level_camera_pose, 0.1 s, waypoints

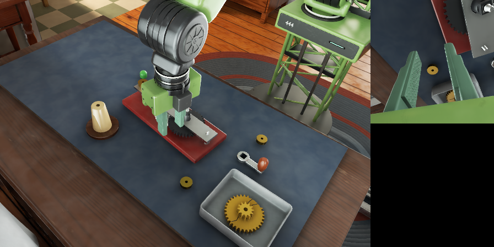R -7 499 456, 0 100 0, 79 0 61, 35. Camera 606, 4 73 69, 100 -5 0
R498625364500600500579500561035

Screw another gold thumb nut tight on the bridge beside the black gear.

R507638344500600500553500585034
